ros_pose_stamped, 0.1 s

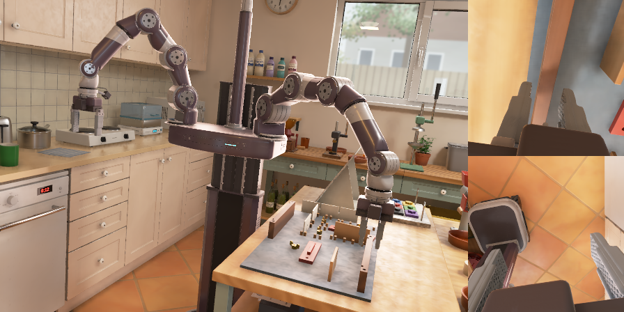R 322 -432 263, 0 0 -100, 0 -100 0, 94. L 363 593 92, 0 -1 -100, -1 -100 1, 32. Base. Camera 1507 591 486, -92 -34 -18, -36 93 10
right_pose: {position: {x: 0.3224, y: -0.4321, z: 0.2629}, orientation: {x: 1.000, y: 0.000, z: -0.001, w: 0.000}}
right_gripper: {position: 0.0940}
left_pose: {position: {x: 0.3633, y: 0.5926, z: 0.0918}, orientation: {x: 1.000, y: -0.005, z: 0.000, w: 0.003}}
left_gripper: {position: 0.0322}
base: {forward: 0.0000, left: 0.0000, turn_left: 0.000}

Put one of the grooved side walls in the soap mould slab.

right_pose: {position: {x: 0.3228, y: -0.4320, z: 0.2628}, orientation: {x: 1.000, y: 0.000, z: 0.000, w: 0.001}}
left_pose: {position: {x: 0.3639, y: 0.5923, z: 0.0852}, orientation: {x: 1.000, y: -0.005, z: 0.000, w: 0.003}}
base: {forward: 0.0003, left: 0.0000, turn_left: 0.000}
